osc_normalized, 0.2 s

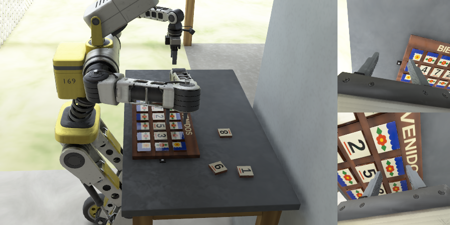R 338 -53 871, 0 0 -100, 100 -1 0, 58. L 360 331 974, 0 0 -100, -1 -100 0, 70. Base. Camera 165 -1304 1740, 9 83 -55, 100 -9 4

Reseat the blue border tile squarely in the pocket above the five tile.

[0.016, -0.159, 0.123, 0.002, 0.000, 0.013, -0.27, 0.000, 0.000, 0.000, 0.000, 0.000, 0.000, -0.27, 0.000, 0.000, 0.000]
